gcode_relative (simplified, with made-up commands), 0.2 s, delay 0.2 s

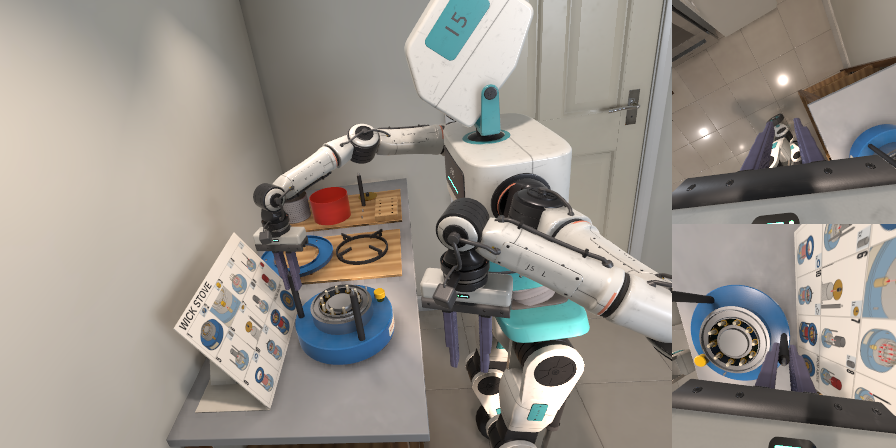R 587 0 171, 0 0 -100, 96 -29 0, 18. L 221 421 257, 0 0 -100, 92 -39 0, 37. Base. Camera 335 972 829, 10 -89 -45, -98 -2 -18

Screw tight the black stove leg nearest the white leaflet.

T1 G91 G1 X0.0 Y0.0 Z0.0 A0.0 B0.0 C-2.6 S7.9
